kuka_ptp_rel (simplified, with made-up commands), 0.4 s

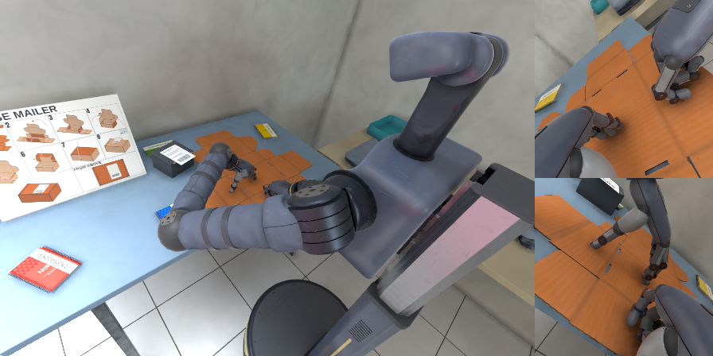R joints 18 17 -69 124 -21 -95 65, 375 2 -7, 18 1 -98, 98 3 18, 21, tips 17 20 107, 17 69 105, 6 44 74, -10 40 66, -22 39 59. L joints 51 34 -65 94 80 -60 -37, 499 52 15, 3 -4 -100, -12 99 -4, 96, tips 14 12 123, 21 -106 124, 4 -106 126, -13 -107 122, -28 -104 102. Torso joints 669. Base. Camera -71 521 703, 52 -55 -65, -62 -77 15

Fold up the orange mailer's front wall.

R: PTP_REL {A1 1.33, A2 -1.25, A3 1.45, A4 1.46, A5 1.35, A6 -2.57, A7 -2.13}
R: GRIP(22.9)
R: SET_index({index_x -0.2, index_y 1.9, index_z 0.9})
L: PTP_REL {A1 -0.17, A2 0.19, A3 -0.03, A4 0.51, A5 -0.22, A6 0.10, A7 0.33}
